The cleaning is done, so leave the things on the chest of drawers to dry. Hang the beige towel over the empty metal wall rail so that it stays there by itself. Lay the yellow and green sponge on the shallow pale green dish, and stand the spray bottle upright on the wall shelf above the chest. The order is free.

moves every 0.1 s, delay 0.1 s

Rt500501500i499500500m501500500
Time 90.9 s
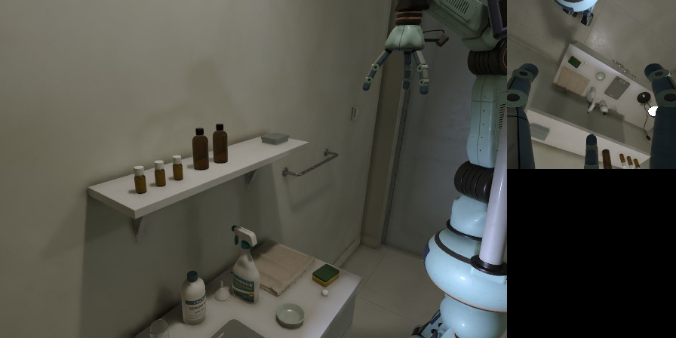C519 R593516469500600500437500422142t500418647i571541647m429541647e667496487

R499507501500499500500t500512500i490494500m510494500
R497518504500497500500
R495529508500495500500t500510499i491495499m509495499
R494538510500494500500t500507499i491495499m509495499
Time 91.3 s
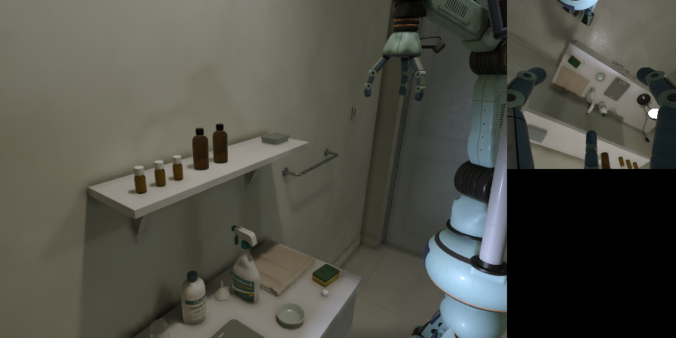C519 R592520470500600500439500421128t500428647i562536647m438536647e669496487

R493545511500493501500t500506500i490495500m510495500
R492549512500492501500t500505500i496497500m504497500
R492549512500492500500t500506500i496497500m504497500
R491549512500492500500t500499500
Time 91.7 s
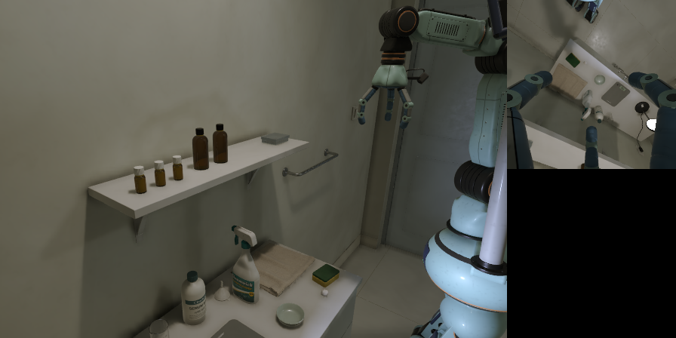C519 R589539475500600500448500415108t500436647i553531647m447531647e674495489

R491550513500492501500t500504501i487493500m513493500
R492550512500492501500t500503500i499500500m501500500
R492551512500491501500t500505500i496498500m504498500
R492551513500492501500t500502500i505503500m495503500
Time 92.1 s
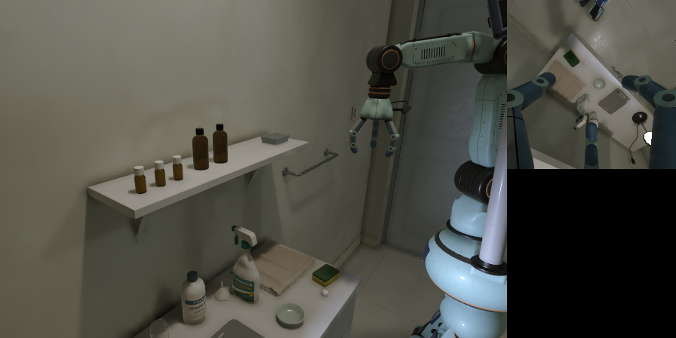C519 R586562480500600499459499409094t500440647i545526647m455526647e673495489

R491550513500492501500
R491551512500492501500
R491551512500492501500
R492550512500492501500
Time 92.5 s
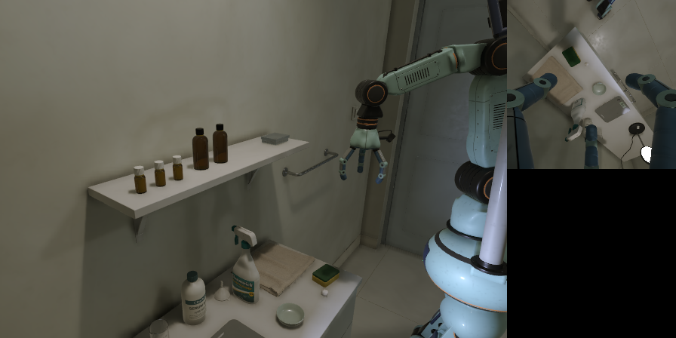C519 R581587486499600498473498404099t500442647i550529647m450529647e666496489

R492551513500492500500
R491550513500492500500
R491551513500491501500
R491550512500492501500
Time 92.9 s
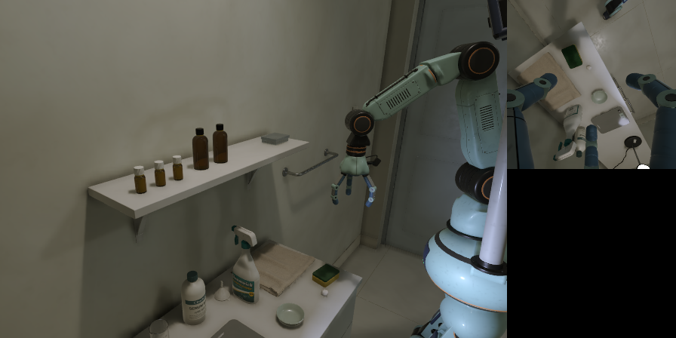C519 R578610492500600498485498401100t500442647i550529647m450529647e653499490

R492552512500492501500
R491551513501492501500
R491551513501492501500
R491551512500492501500
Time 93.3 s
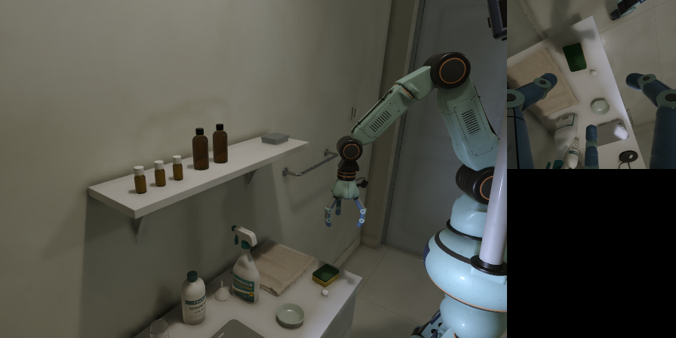C519 R574633498500600498498498400100t500442647i550529647m450529647e637506493

R491550512500492501500
R491550513500492501500
R491548512500492501500
R492544511500493501500
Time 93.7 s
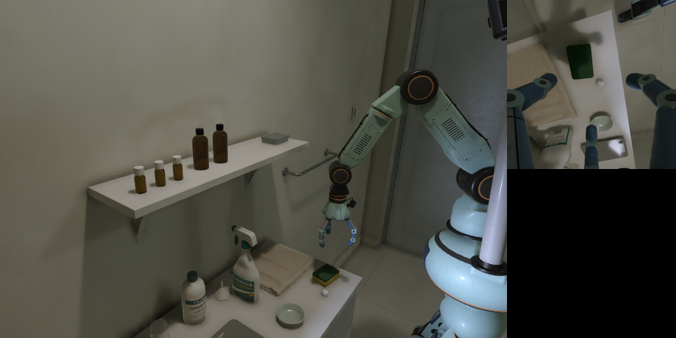C519 R571655503500600497511497401100t500442647i550529647m450529647e620518498

R493536509500494501500
R495527506500495501500
R497517504
R499507502
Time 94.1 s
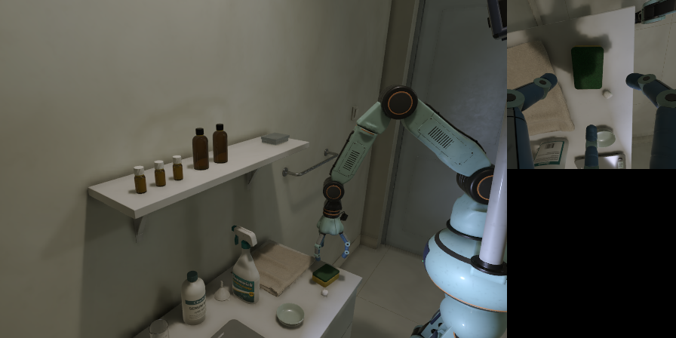C519 R568670507500600496519496402100t500442647i550529647m450529647e609529502

hold
hold
R500509500
R500520500
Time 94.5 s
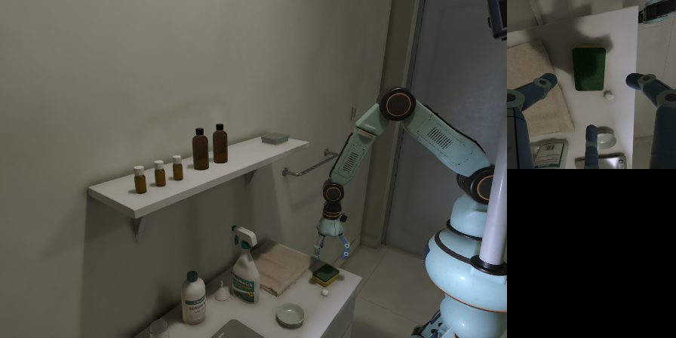C519 R568671507499600497519497402100t500442647i550529647m450529647e608531503

R499529501
R499535501501500500500
R500536501
R501534501
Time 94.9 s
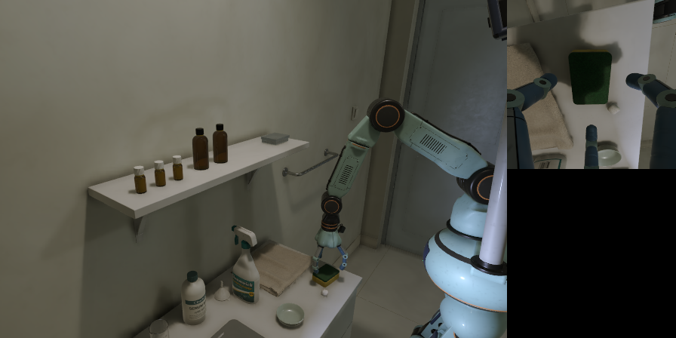C519 R568685507500600497520497402100t500442647i550529647m450529647e602540504

R500527501
R500520501
R500511500
hold
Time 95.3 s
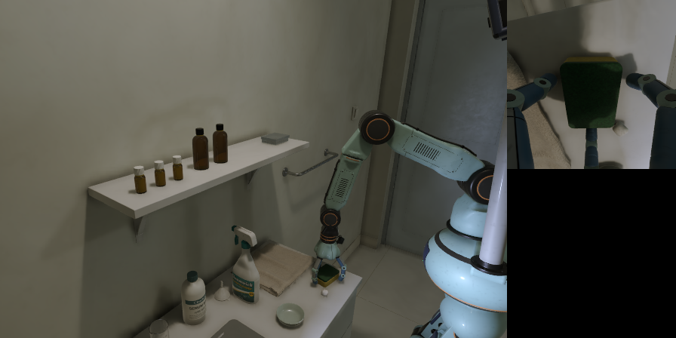C519 R568696508500600497519497402100t500442647i550529647m450529647e597550506

hold
hold
Rt500507500i495497500m505497500
Rt500513500i490494500m510494500
Ri490494500m510494500
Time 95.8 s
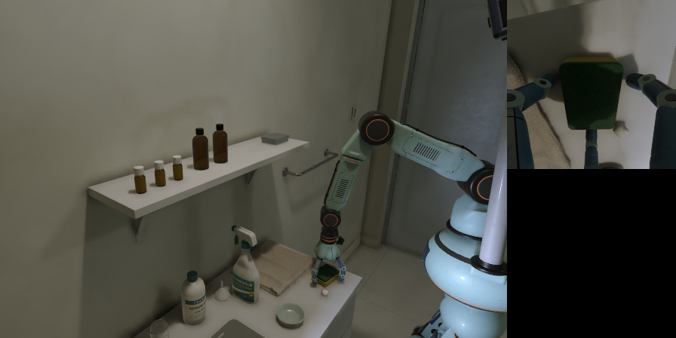C519 R568696508499600497519498402097t500444647i549529647m451528647e597551506

Ri490494500m510494500
Rt500511500i490494500m510494500
Rt500511500i490494500m510494500
Rt500504499i495497499m505497499
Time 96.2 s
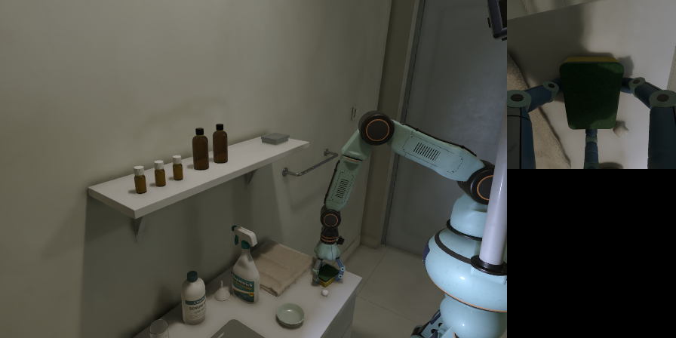C519 R568696507499600497519498402072t500456647i538522647m462522647e597551506

Rt500508497i489494497m511494497
Rt500509497i488493497m512493497
hold
hold
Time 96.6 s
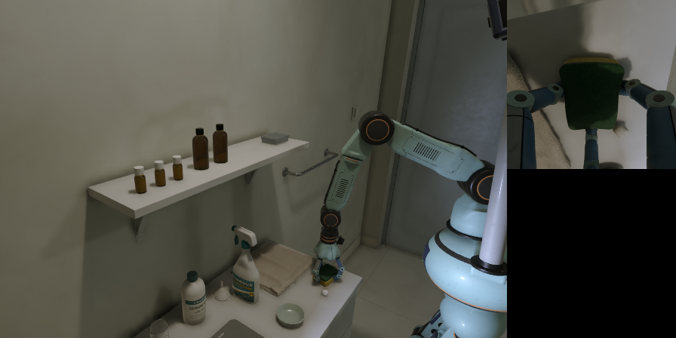C519 R568696508499600497519498402060t500462646i533519646m467519646e597551506

Rt500506499
Rt500506499i492496498
R500499500t500506499m508496498
R500490500t500506499
R499478499
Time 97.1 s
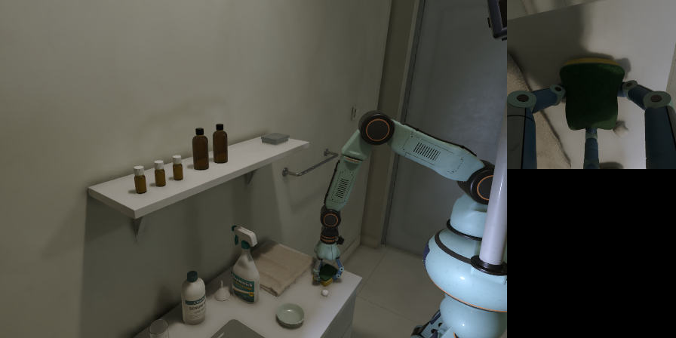C519 R568695507499600497519497402055t500464646i530518646m470517646e597550506

R495468494t500506499i492495498
R491463487
R482469477t500506499
R474477467m508495498
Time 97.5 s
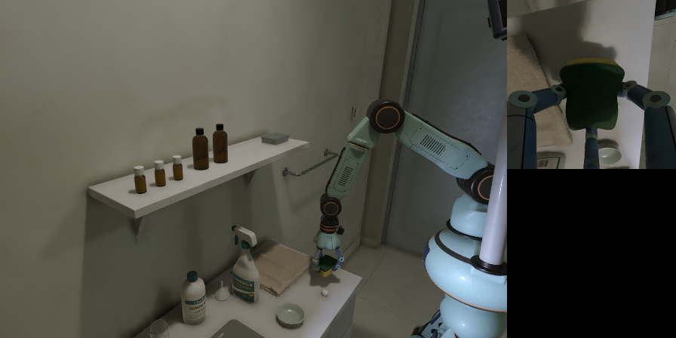C519 R565681504499600498519498402053t500465646i530517646m470517646e601540502

R470488462t500506499
R468495460
R468499460i492495498
R468499461
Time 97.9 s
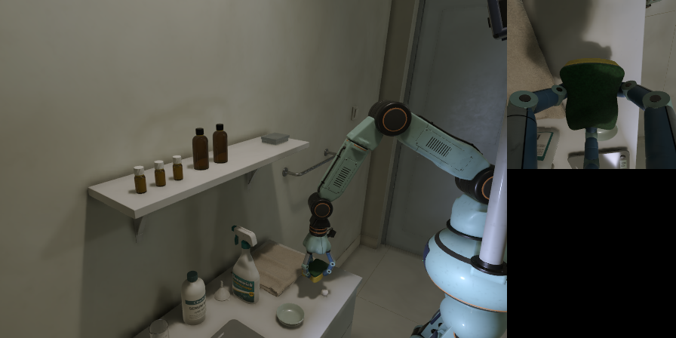C519 R551676487500600498519498402052t500466646i530517646m471517646e600540491

R468499460
R468500459i493496499m507496499
R469504461t500505499i494497499m506497499
R471510463
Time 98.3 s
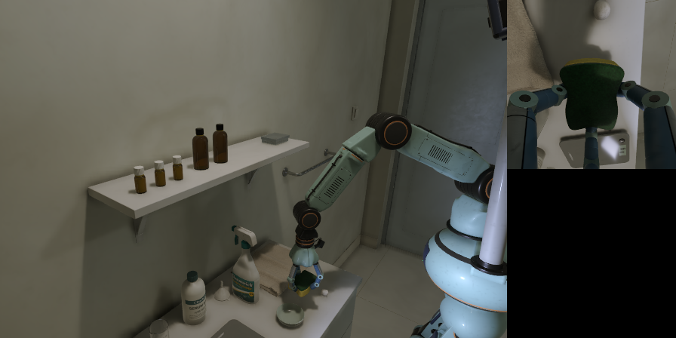C519 R537676469500600498519498402052t500466646i530517646m470517646e596547480

R477520471t500504500i495497499m505497499
R484527480
R491525489t500504499i496497499m504498499
R495519495t500504499
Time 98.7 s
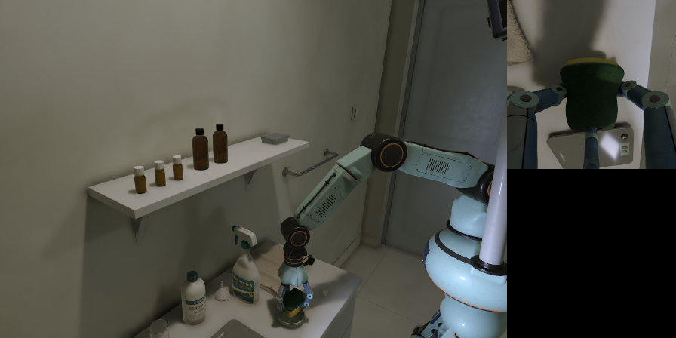C519 R529686457500600498519498402054t500465647i530518647m470517647e591561473

R498510498t500503499i496498499m503498499
Ri496498499
Rt500504499i495497499m505497499
Rt500507498i492495498m508495498
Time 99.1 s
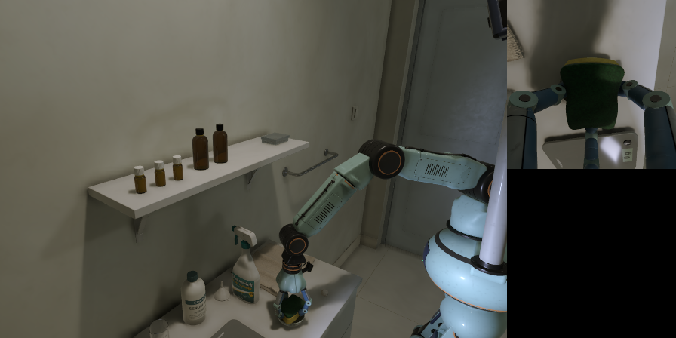C519 R528689456499600497519498402057t500464647i531518647m468518647e590566472

Ri491495498m509495498
Rt500502499i496497499m504498499
Rt500492500i506503500m495503500
Rt500486500i512507500m488507500
R500501500t500488500i511507500m489507500
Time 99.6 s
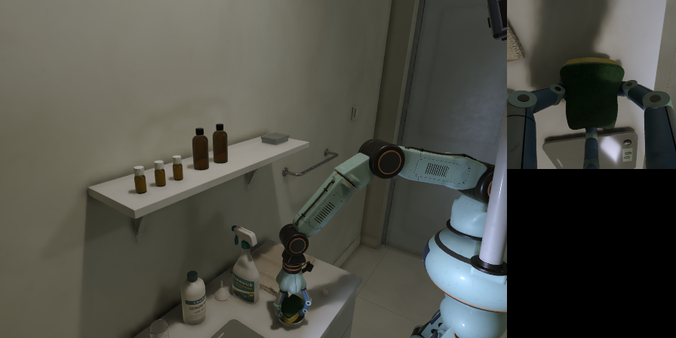C519 R528689456499600497519498402061t500461647i533519647m467519647e590566472

Rt500491500i508505499m491505499
Rt500497500i504502499m497502499
Ri501500500
Rt500501500i499499500m501500500
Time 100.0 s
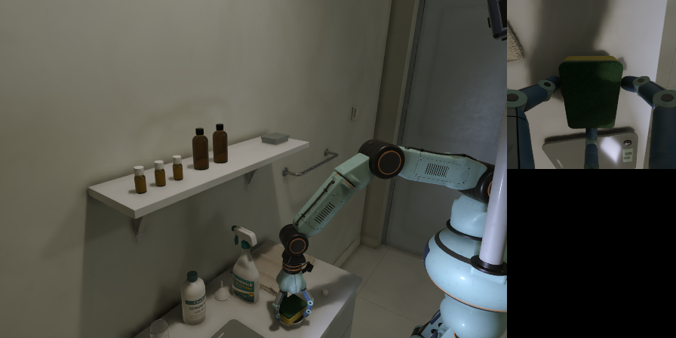C519 R528690456499600497519498402086t500449647i544526646m456525646e590566472

Rt500501500
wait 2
R500488501
R501476502500501500500
R502465506500503500500
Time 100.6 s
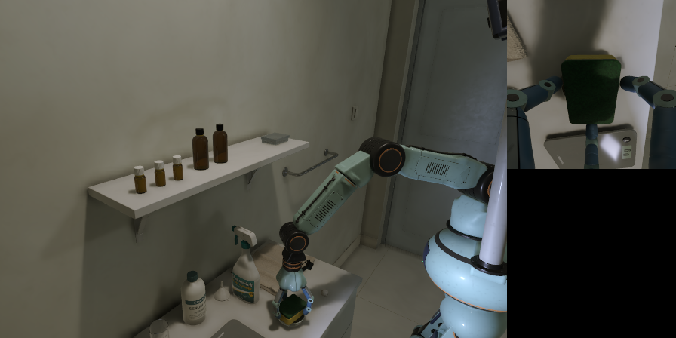C519 R528686457499600497519498402085t500449647i543525647m456525646e590565472

R504461512500507500500
R508470521500512499500
R510484527500516499500
R510494529500518499500
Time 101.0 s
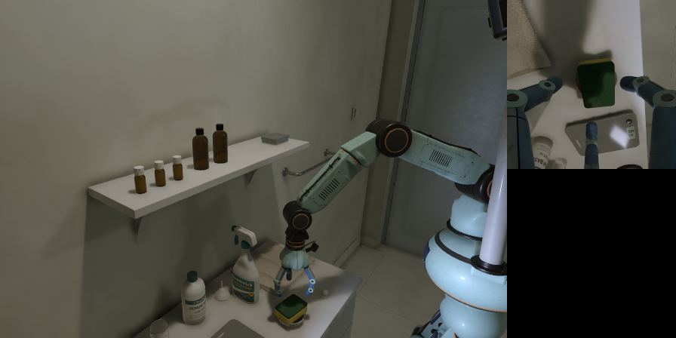C519 R530672464499600497505497400085t500449647i543525647m456525646e594552476

R510499530501518499500
R510501530501518499500
R511501530500519500500
R511501531500519500500
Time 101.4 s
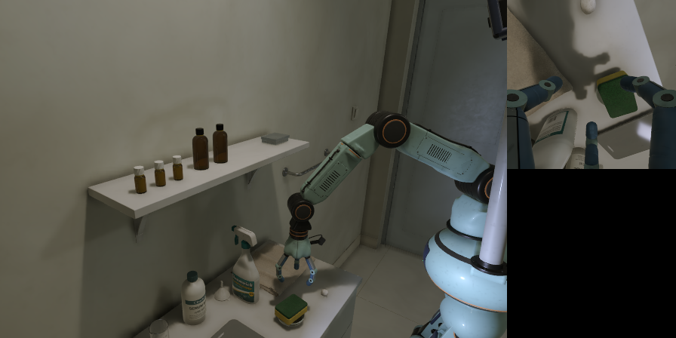C519 R534672475499600498481498402085t500449647i543525647m456525646e596547483

R511501531501518499500
R511502529501518499500
R511501530500518499500
R510501530500518500500
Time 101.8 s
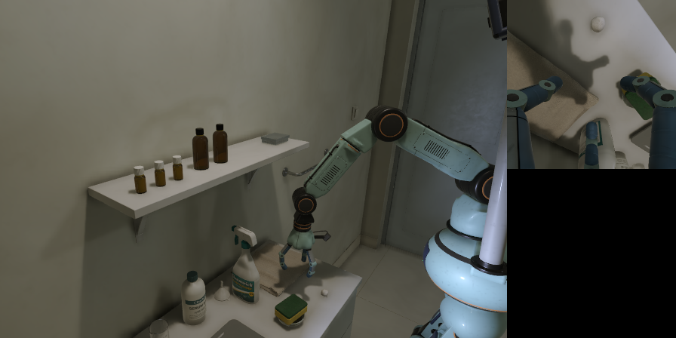C519 R540672490499600499450498413085t500449647i543525647m456526646e598544490

R510501530501518500500
R511502529501518499500
R511502530500519499500
R511501531500519500500
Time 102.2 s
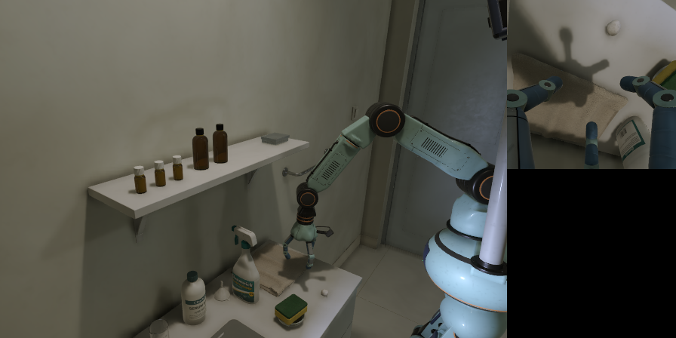C519 R544673504499600499428499430085t500449647i543525647m456526646e599542498

R510500531501518500500
R510501529501518499500
R511502530500518499500
R511501529500518500500
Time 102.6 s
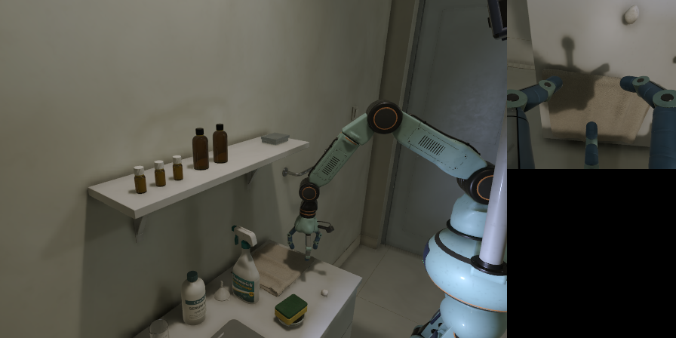C519 R549673517500600500411499454085t500449647i543525647m456526646e602541506

R511501530501518500500
R510501528501517499500
R508501525500515499500
R506501520500512500500
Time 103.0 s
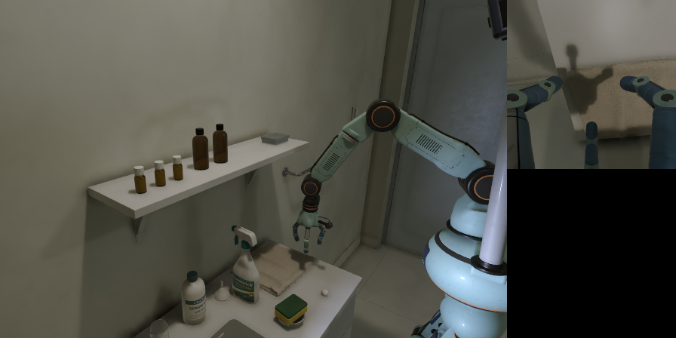C519 R554674530500600500402500479085t500449647i543525647m456526646e604541513

R505501514500509500500
R503500507
R501500502501501500500
hold
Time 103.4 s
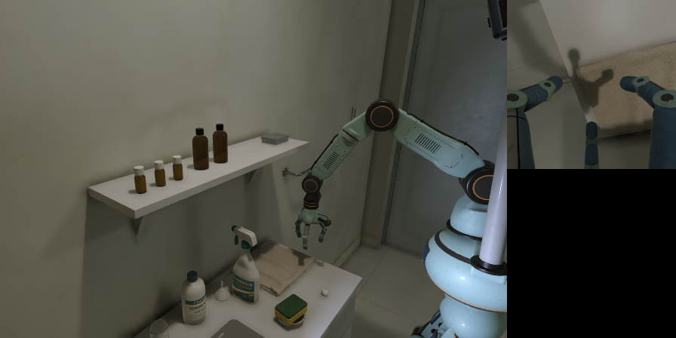C519 R555674535500600500401500489085t500449647i543525647m456526646e605542517

hold
R499509500t500506500i495497500m505497500
R499519500t500512500i490494500m510494500
R499525501t500512500i490494500m510494500
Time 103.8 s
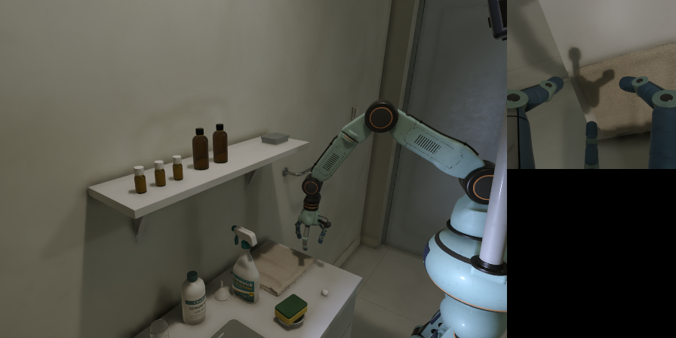C519 R555675535500600500401500489082t500451647i542524647m457525646e604543517

R499526501t500504500i497499500m503498500
R499525501t500504499i494497499m505497499
R500525501t500504500i496498500m504498500
R499521501
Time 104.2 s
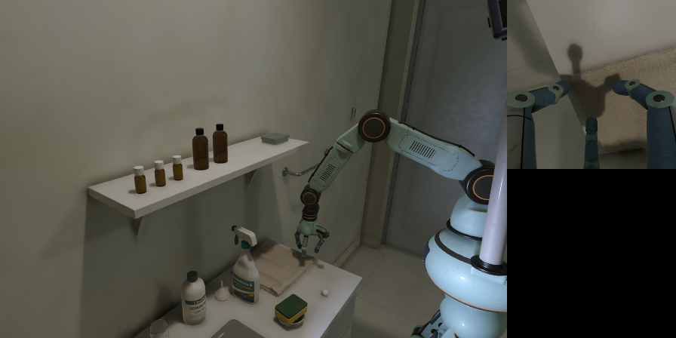C519 R555687535500600500401500489063t500461646i534520646m466520646e601552518

R499516501t500502500i498499500m502499500
R500509500t500506498i493496498m507496498
Rt500501500i500499500m501499500
Rt500499501
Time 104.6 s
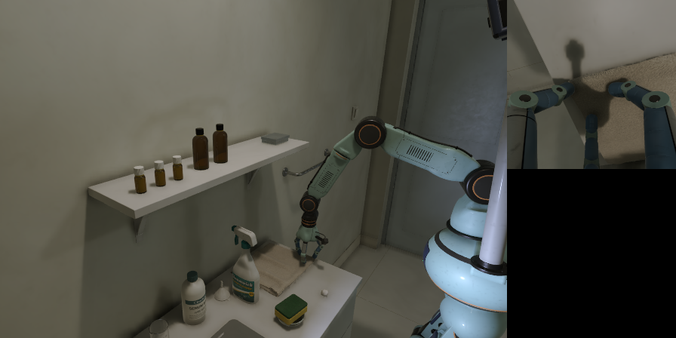C519 R555694536500600500401500489049t500468646i528516646m472517645e598557519

Rt500497501i503502501
hold
R500501500
R500503500
R500505500
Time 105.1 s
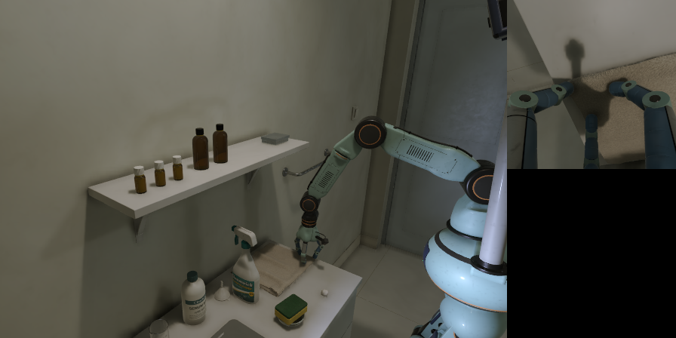C519 R555694536500600500401500489053t500465647i530518646m470517646e598557519

R500505500
R500505500
R500506500
R500506500
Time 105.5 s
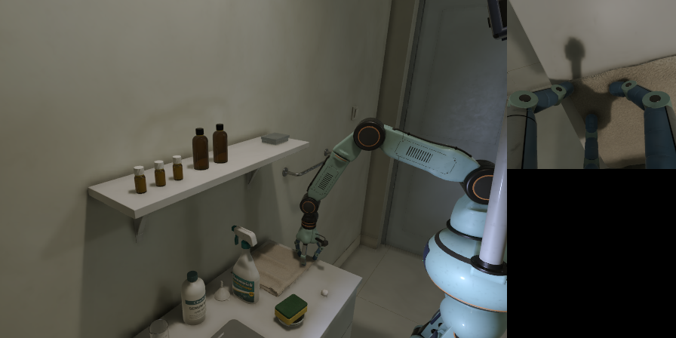C519 R555696536500600500401500489053t500465647i530518646m470517646e598559519

R500507500
R500500500m499501501
hold
R500501500m499501501
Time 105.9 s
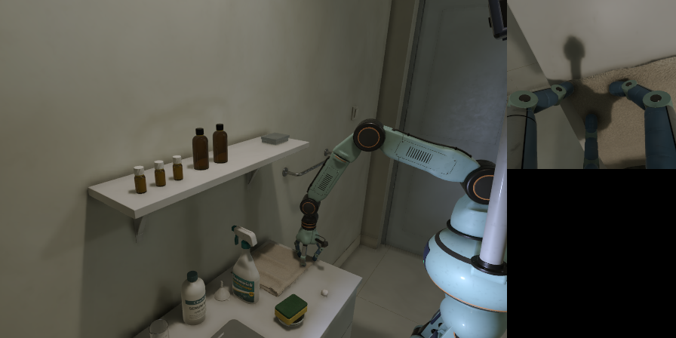C519 R554697536500600500401500489053t500465646i531517646m470517646e598559520

Ri500500501
hold
Rm499501501
Rt500505500i495498500m504498500
R501502500
Rt500505500i495497500m505497500
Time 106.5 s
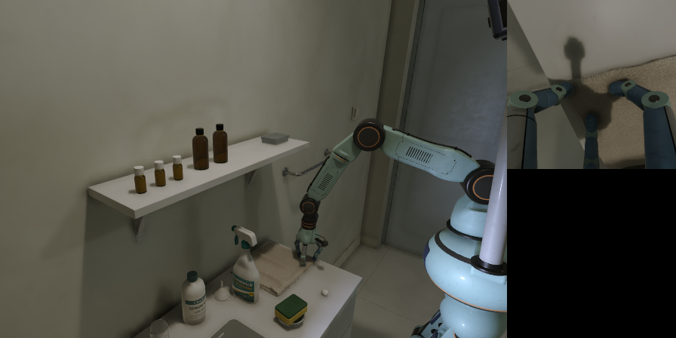C519 R555696536500600500401500489053t500465646i530517647m470517647e598559520

Rt500505500i495497500m504497500
Rm504497500
Rt500505500i495497500m504497500
R500502500t500504500i495497500m504498500
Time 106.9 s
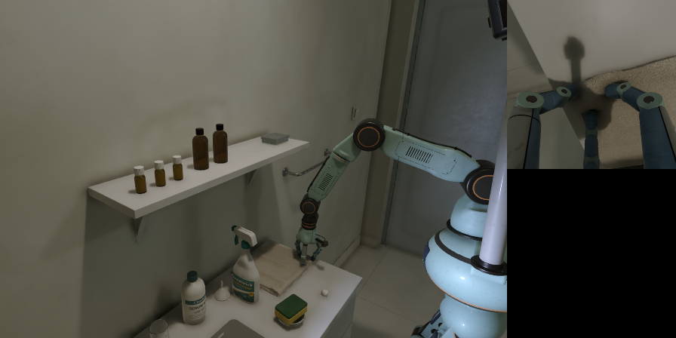C519 R555697536500600500401500489040t500473646i524514647m475514647e598559520

Rt500504500m504498500
Rt500504500i495497500m504498500
Rt500504500i495497500m504498500
Rt500504500m504498500
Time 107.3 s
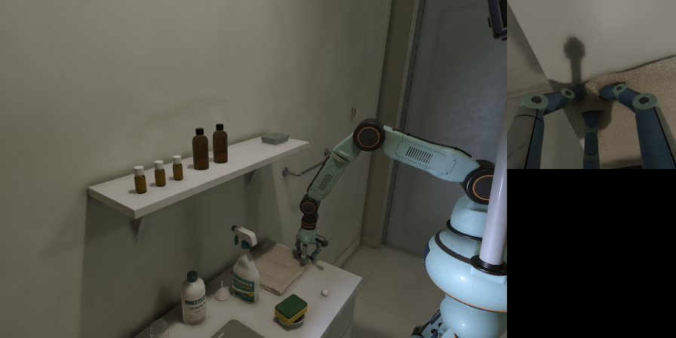C519 R554697536500600500401500489030t500478646i520512647m479512647e598560520

Rt500504500i495497500m504498500
R501503500t500505500i495497500m504498500
Rt500505500i495497500m505498500
R501502500t500505500i495497500m500501500
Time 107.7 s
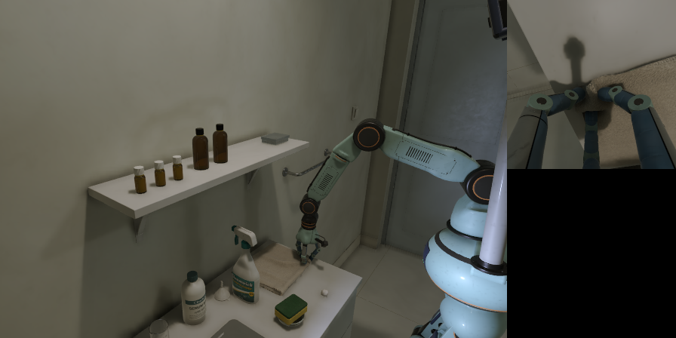C519 R554697536500600500401500489021t500483647i515509647m483510647e598560520

Rt500505500i495497500m499501500
Rt500506500i494496499
Rt500506499i499498499
R500502500t500503499i497497499m501499500
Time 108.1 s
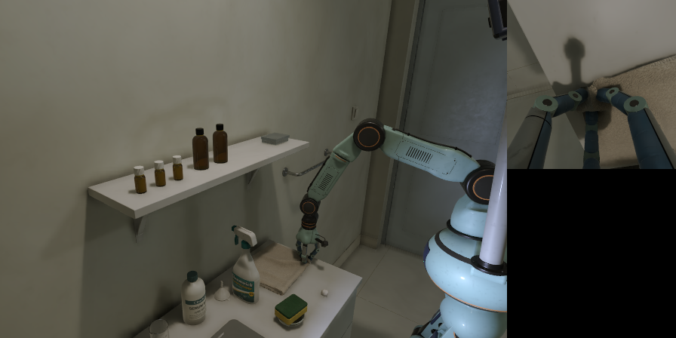C519 R555696536500600500401500489016t500486648i512508648m483510647e598559520

Rt500511494i485490492m513492494
Rt500520488i475484482m523486486
Rt500526484i468480474m529483479
hold
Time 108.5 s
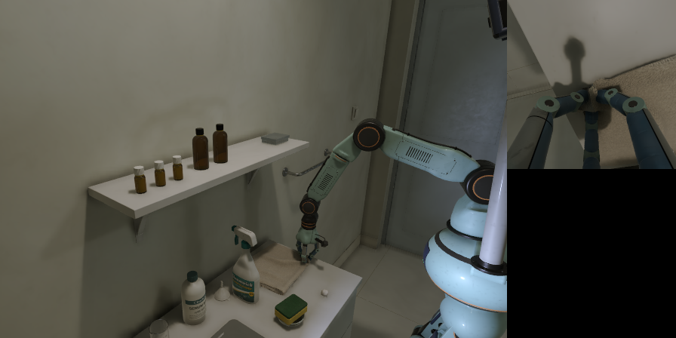C519 R554697536500600500401500489010t500489647i510507647m486508645e598560520

R501501500t500524485i470481476
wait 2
R502491500500501501500
R503478500500502502500
R503465501500503502500m525485481
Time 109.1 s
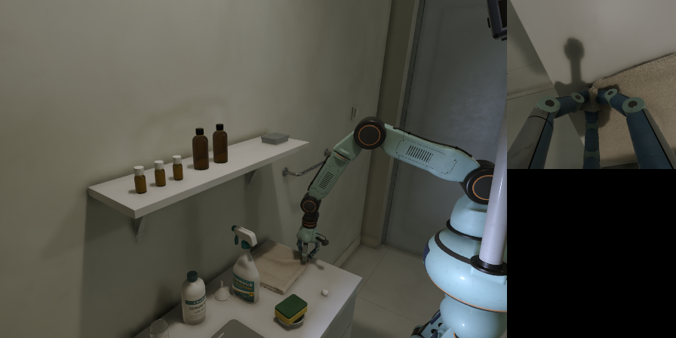C519 R555694536499600500400499490008t500490646i509507647m488508645e598558520

R504457501500504503500
R505452502501504504500
R506449502501505504500
R507449504501505503500
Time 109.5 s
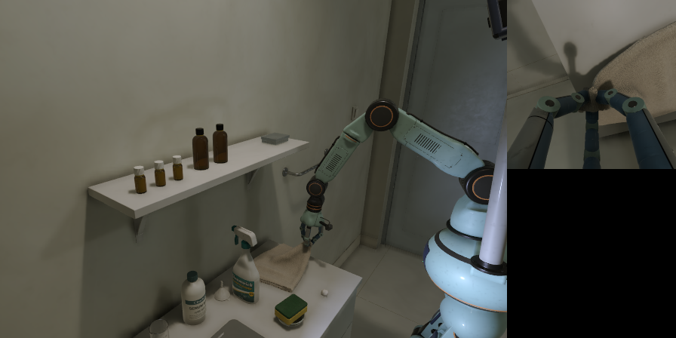C519 R557674536493600502400493496008t500490646i510507647m488508645e606542518

R507450506501505503500
R509450509501506504500
R511451511502506505500
R512453513502507505500
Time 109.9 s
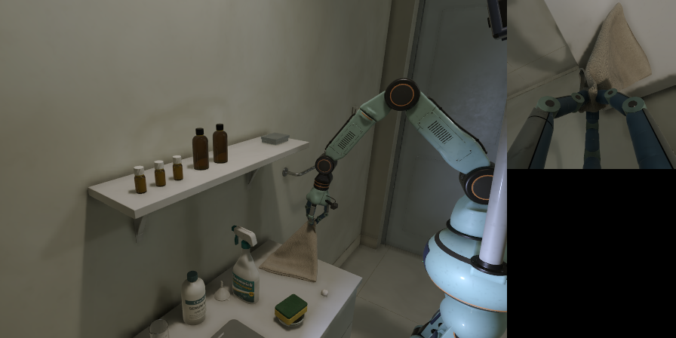C519 R560651540487599504401487504008t500490646i510507647m488508645e618525515

R513454516502507504500
R515455519503507504500
R516456521503508505500
R517459522503508505500
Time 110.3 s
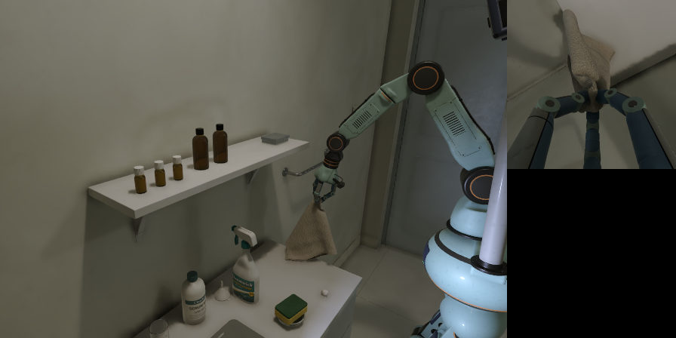C519 R566631547480597510403479514008t500490646i510507647m489509645e634512511

R518458525504509505500
R518458526504509505500
R517459525504508505500
R516459525504508505500i469482475
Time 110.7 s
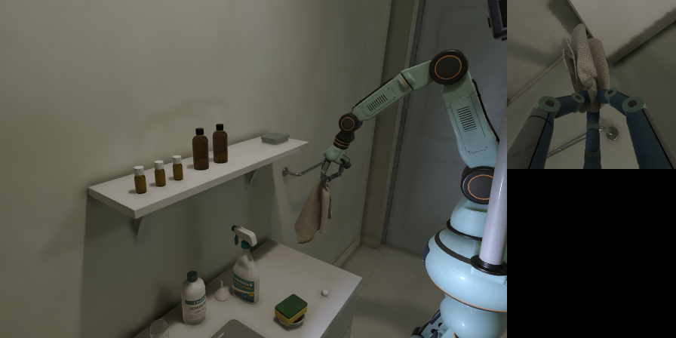C519 R573614557474595517407471524008t500490646i511506647m490509645e648503507

R515459526504508505500
R513459527504508505500
R512460528504508506500
R510460529505508506500
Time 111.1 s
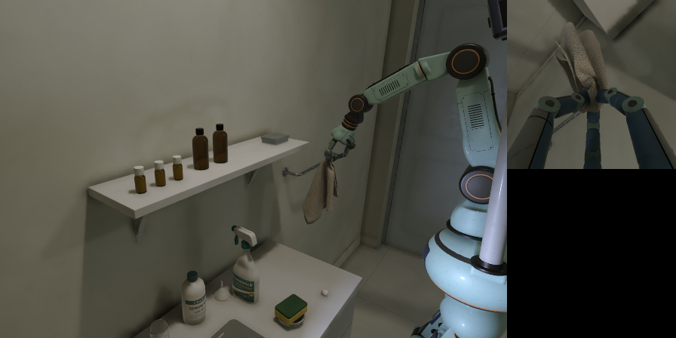C519 R580594571468591526414461533008t500490646i511506647m490509645e658499503

R509459529505508506500
R508458530505508506500
R507460530506508506500
R505460530506508506500
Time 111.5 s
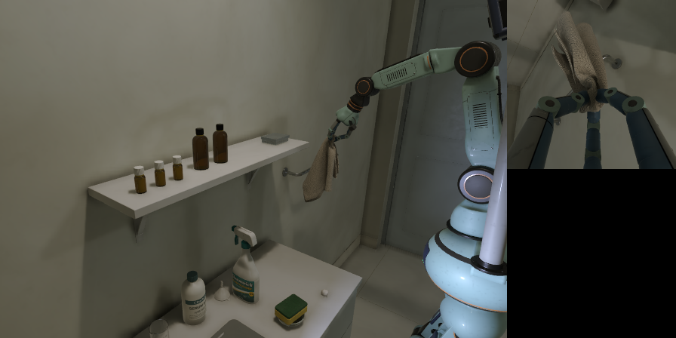C519 R583577582464587535422452539008t500490646i511506647m490509644e664498500

R505459530506507506500
R505459531506507506500
R505459532505508506500
R502462533505508506500
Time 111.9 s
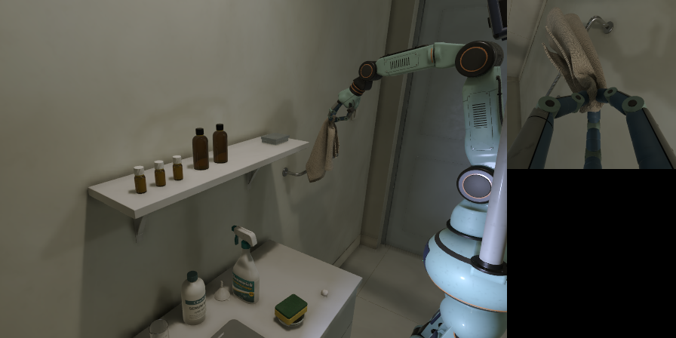C519 R586557598461579547432441544008t500491646i511506647m491509644e665497501

R497465535506507506500
R490473539505505505500
R482482541503504504500
R476492539502503503500
